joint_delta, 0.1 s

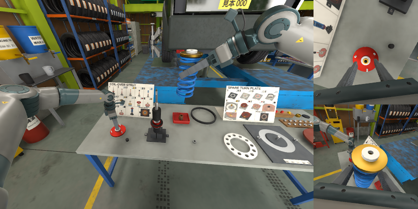R joints 110 55 -76 116 -78 61 15, 597 -133 506, 46 63 -62, 81 -59 0, 80. L joints 97 37 -120 79 -79 65 -26, 694 305 65, -1 -1 -100, -90 -44 1, 62. Torso joints 681. Base. Head 0 36. Camera 145 -2 662, 81 0 -59, 0 -100 0

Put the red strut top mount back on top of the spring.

R528418496444483504535486 L500500498502495497505500 B500500500
